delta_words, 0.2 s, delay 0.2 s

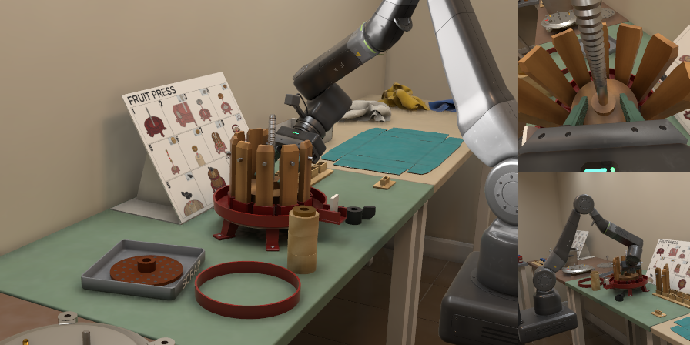R 37 430 1433, -57 61 -55, -69 0 72, 58. Base. Camera 542, 1 28 96, 100 -2 0

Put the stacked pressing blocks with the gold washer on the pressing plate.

R right 3 up 11 away 4 tipaway 0 B500500500
